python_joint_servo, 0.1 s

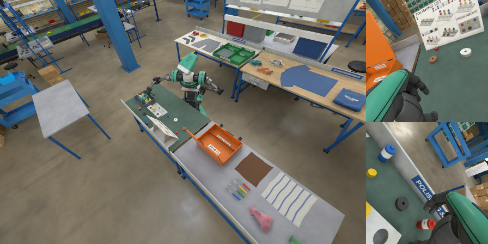R joints 50 76 -23 98 46 -87 31, 521 -541 181, -11 -25 -96, 88 -47 2, 60, tips 15 9 125, 24 84 126, 6 84 125, -10 40 66, -21 39 59. L joints 32 59 -4 136 63 -85 38, 450 203 183, 6 -19 -98, -98 19 -9, 23, tips 15 -21 124, 15 -73 125, 6 -43 74, -10 -40 66, -21 -39 60. Torso joints 197. Base. Camera 1900 559 1656, -58 -25 -78, -25 96 -12
right.servo_j([0.881, 1.329, -0.394, 1.711, 0.808, -1.526, 0.549])
right.gripper.move(0.060)
right.move_thumb(0.015, 0.009, 0.125)
right.move_index(0.024, 0.084, 0.126)
right.move_middle(0.006, 0.084, 0.125)
right.move_ring(-0.010, 0.040, 0.066)
right.move_little(-0.021, 0.039, 0.059)
left.servo_j([0.566, 1.026, -0.077, 2.382, 1.102, -1.483, 0.671])
left.gripper.move(0.023)
left.move_thumb(0.015, -0.021, 0.124)
left.move_index(0.015, -0.073, 0.125)
left.move_middle(0.006, -0.043, 0.074)
left.move_ring(-0.010, -0.040, 0.066)
left.move_little(-0.021, -0.039, 0.060)
torso.move(0.197)
base.move(0.000, 0.000, 0.000)

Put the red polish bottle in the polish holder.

right.servo_j([0.852, 1.360, -0.356, 1.636, 0.870, -1.473, 0.555])
right.gripper.move(0.061)
left.gripper.move(0.022)
left.move_thumb(0.015, -0.020, 0.124)
left.move_ring(-0.010, -0.040, 0.065)
left.move_little(-0.021, -0.039, 0.059)
